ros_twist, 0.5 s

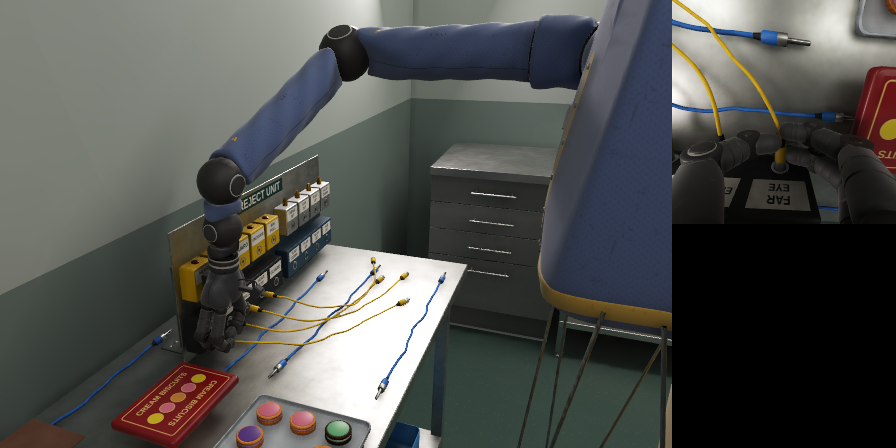R 776 86 46, 8 0 -100, 0 100 0, 1, tips 0 -15 159, 15 4 160, -15 12 160. Base. Camera 150 938 689, 37 -86 -35, -92 -39 -2

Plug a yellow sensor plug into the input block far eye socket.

twist: {linear: {x: -0.007, y: 0.000, z: 0.019}, angular: {x: 0.00, y: 0.00, z: 0.00}}
gripper: {position: 0.025}
thumb: {thumb_x: 0.000, thumb_y: -0.034, thumb_z: 0.008}
index: {index_x: 0.000, index_y: 0.050, index_z: 0.007}
middle: {middle_x: 0.000, middle_y: 0.038, middle_z: 0.007}
cmd_vel: {linear: {x: 0.000, y: 0.000}, angular: {z: 0.000}}
